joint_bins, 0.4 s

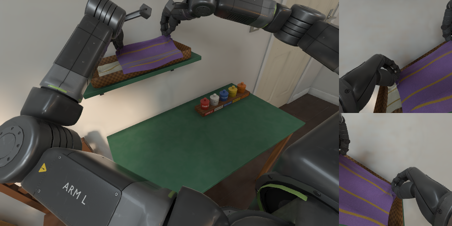R joints 103 20 -77 82 43 -70 62, 652 -28 1249, 48 10 -87, 87 5 49, 0, tips 18 49 121, 24 59 126, 6 50 123, -10 43 56, -22 42 51. L joints 95 38 -65 88 48 -67 47, 654 172 1247, 48 -11 -87, -87 5 -48, 0, tips 19 -48 121, 25 -58 126, 5 -49 123, -10 -43 56, -22 -42 51. Torso joints 323. Base. Camera 47 275 1416, 69 -30 -66, -48 -87 -10

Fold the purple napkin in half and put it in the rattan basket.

118 123 124 111 111 150 129 0 128 128 128 128 128 128 128 128 128 128 128 128 128 128 128 120 122 122 111 116 151 127 0 128 128 128 128 128 128 128 128 128 128 128 128 128 128 128 129 128 128 128
